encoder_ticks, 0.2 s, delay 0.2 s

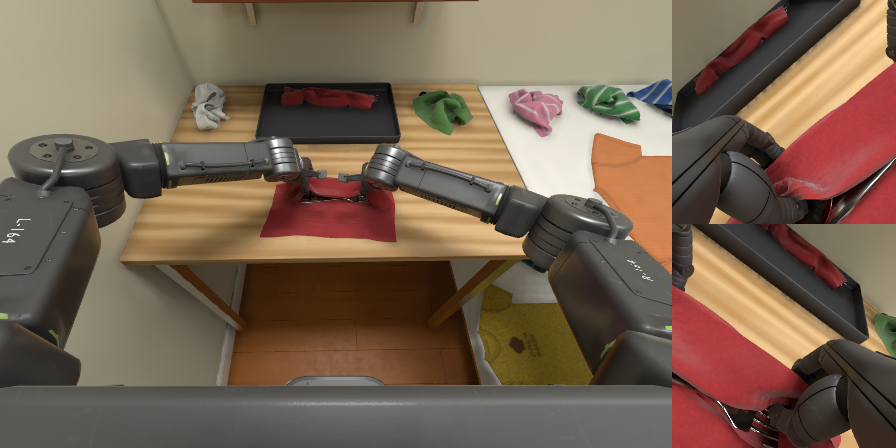R joints 59 27 -81 85 33 -64 73, 587 -72 865, -5 10 -99, 100 -8 -5, 3, tips 14 37 101, 18 51 104, 4 55 104, -11 53 102, -23 54 92. L joints 78 25 -108 80 48 -45 77, 603 72 865, -6 -10 -99, -100 7 5, 23, tips 12 -23 104, 18 -58 105, 4 -58 105, -10 -58 102, -23 -60 92. Torso joints 780. Base. Head 0 57. Camera 125 0 1436, 54 0 -84, 0 -100 0
2724,2355,1125,3014,2421,1322,2883,3,14,37,101,18,51,104,4,55,104,-11,53,102,-23,54,92,2937,2337,815,2960,2592,1534,2919,23,12,-23,104,18,-58,105,4,-58,105,-10,-58,102,-23,-60,92,780,0,0,2048,2048,2699

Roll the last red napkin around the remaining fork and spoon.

2724,2355,1125,3013,2421,1323,2882,10,13,31,104,18,52,105,4,55,104,-11,50,102,-23,52,92,2937,2337,815,2959,2592,1535,2919,23,12,-23,104,18,-56,105,4,-56,105,-10,-56,102,-23,-57,92,780,0,0,2048,2047,2699
